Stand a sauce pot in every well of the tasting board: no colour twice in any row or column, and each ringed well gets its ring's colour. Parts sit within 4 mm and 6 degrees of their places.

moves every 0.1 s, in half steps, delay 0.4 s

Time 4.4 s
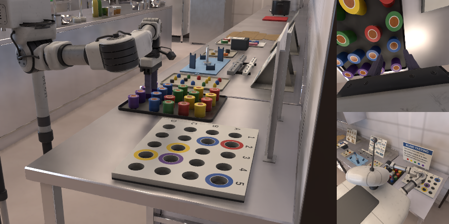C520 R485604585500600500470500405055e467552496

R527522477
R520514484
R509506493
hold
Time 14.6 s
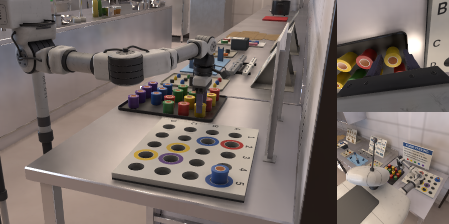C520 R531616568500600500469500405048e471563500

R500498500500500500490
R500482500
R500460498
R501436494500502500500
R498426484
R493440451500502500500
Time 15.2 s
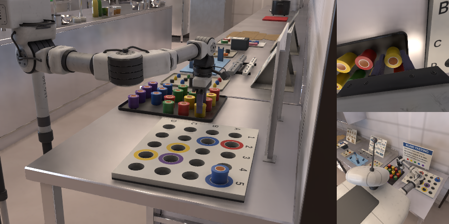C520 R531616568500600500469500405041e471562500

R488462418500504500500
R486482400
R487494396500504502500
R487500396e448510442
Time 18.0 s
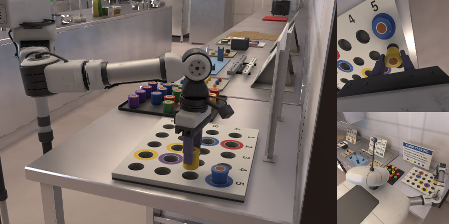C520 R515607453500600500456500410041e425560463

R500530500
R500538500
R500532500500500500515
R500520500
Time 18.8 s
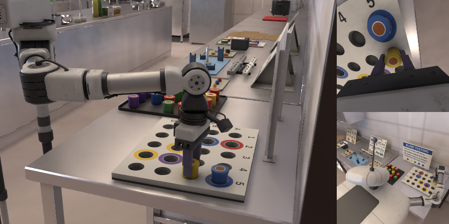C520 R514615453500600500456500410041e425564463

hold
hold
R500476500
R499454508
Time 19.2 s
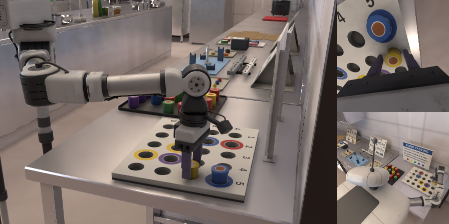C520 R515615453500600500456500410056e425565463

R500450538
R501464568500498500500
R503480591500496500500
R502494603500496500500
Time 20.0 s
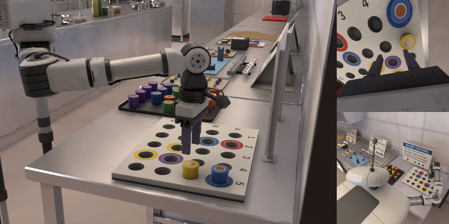C520 R515605474500600499458499409056e425560463

R501498607502496500500e537502516
R501500607500496500500
R501502607500496500500
R501502609
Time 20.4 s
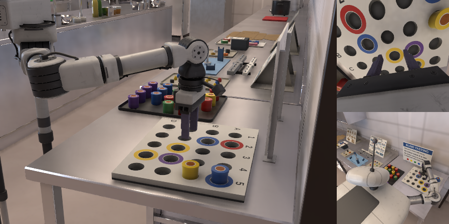C520 R515605498500600500460500408056e431560465

R503500609502496500500
R501500607
R501500607500496500500
R501500607500496500500
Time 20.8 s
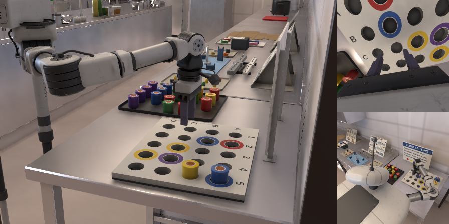C520 R516605521500600499463499407056e440560470

R501500607
R501500605502496500500
R502500601e555502556
R503500591500496500500e551506555
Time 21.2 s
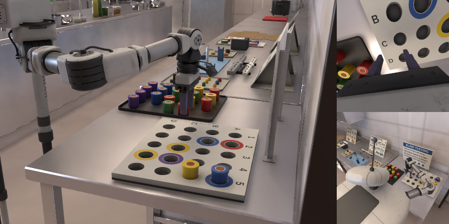C520 R516606542500600499465499406056e452559479

R501500570500496500500e538498546
R501502548500496500500e525498533
R500512522
R499518506
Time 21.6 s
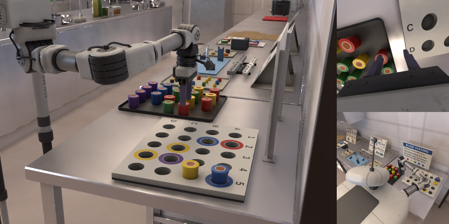C520 R516606563500600500468500405056e464559491

R500516500
hold
hold
hold
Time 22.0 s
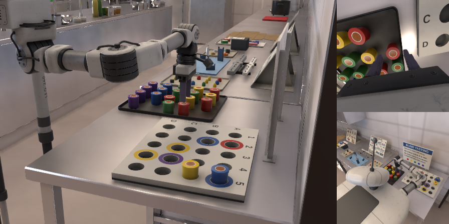C520 R516608570500600499469499405056e467559495

R500524500
R500548502500500500460
R500542502
R500522500
R498508500
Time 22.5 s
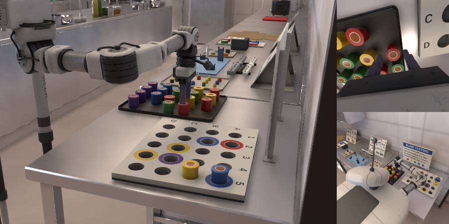C520 R516610570500600500469500405056e467561495

hold
hold
R500500500500500500490
R500500500500500500490
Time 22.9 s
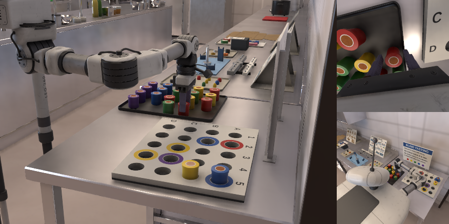C520 R516616570500600500469500405051e467564495

R500498500500500500490
R500482500
R500460498
R500438496
R499426486
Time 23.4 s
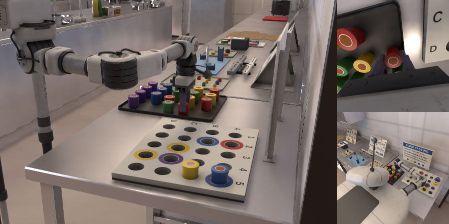C520 R516616570500600500469500405041e467564495

R493438455
R488458422500502500500
R484478404
R482492400
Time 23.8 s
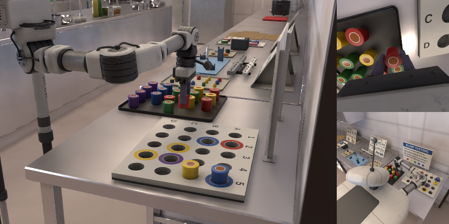C520 R516604569500600500469500405041e467557494

R482500398e432484441
R484502398e427476444
R482500398e431492451
R482500398500502500500
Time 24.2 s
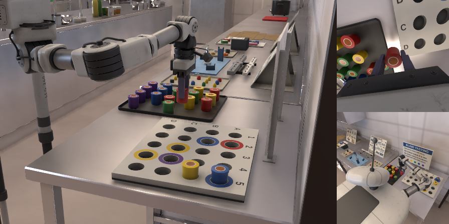C520 R513599550500600500468500405041e455555482

R484500398
R482500398
R482498398
R482500398
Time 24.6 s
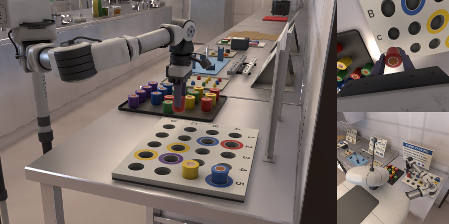C520 R509599527500600500468500405041e440553470

R484500398
R485500396500502500500
R482500398
R482500398
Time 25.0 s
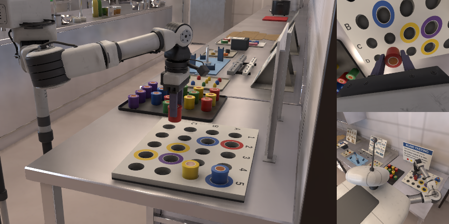C520 R505599505500600500468500405041e426555464

R482500398
R482502398
R484508404
R486514416498502500500
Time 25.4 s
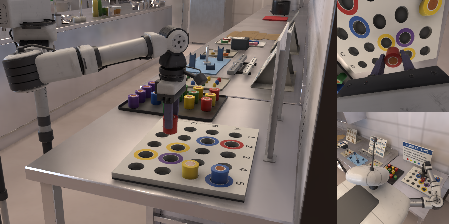C520 R502599483500600500467501406041e415556460

R492522443
R495528469
R497530488
R498526498500500500500
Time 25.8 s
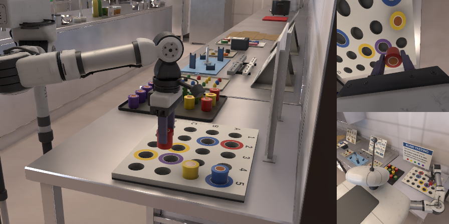C520 R498600462500600500466500406041e409557459

R500514502
hold
hold
R502518500
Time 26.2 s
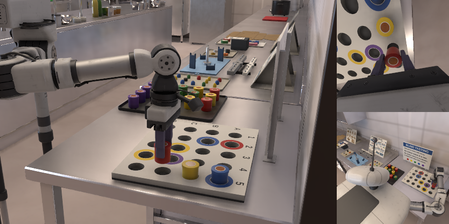C520 R497606458500600500466500406041e408560459

R502534500
R502540500
R500536500500500500515
R498522500
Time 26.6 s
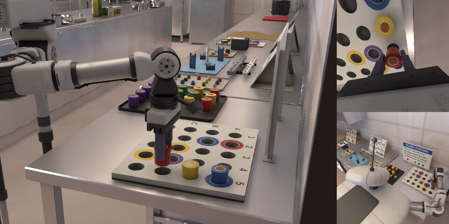C520 R497608458500600500466500406041e408561459

hold
hold
hold
hold
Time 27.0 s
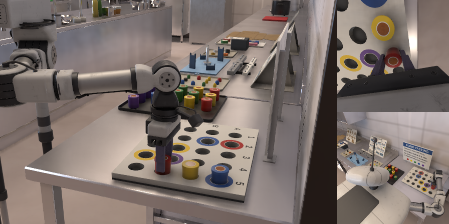C520 R497616458500600500466500406041e407564459

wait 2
R500476502
R501454508
R503450534500502500500e508486501
R503462565500506500500e510490503
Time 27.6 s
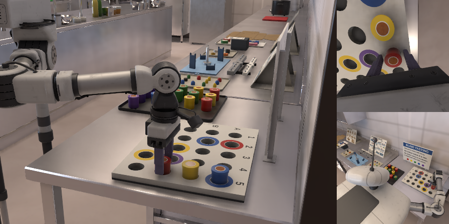C520 R497616458500600500466500406056e407564458

R503480589500506500500
R504494601500506500500
R505496605500506500500
R505500607
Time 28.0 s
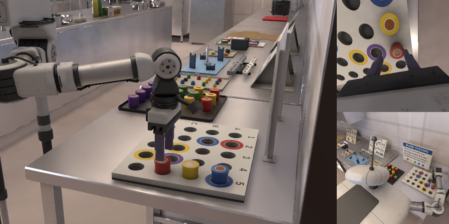C520 R498606465500600500464500407056e409561459

R505500607502504500500
R503500607502506500500
R503500607502506502500
R505500607500506502500
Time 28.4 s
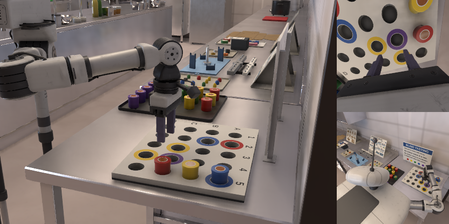C520 R499605488500600499461499408056e414559460

R505500605500506500500
R503498605
R503498607502504500500
R505500607502506500500e567500533
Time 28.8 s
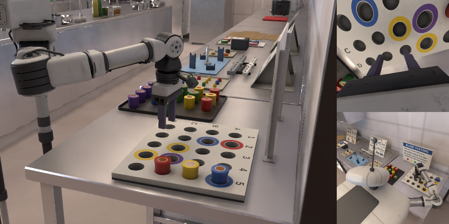C520 R500605511500600499456499410056e425558463

R505502605500506500500e572498542
R505500605500506500500e574496548
R503500607500506500500
R503500605
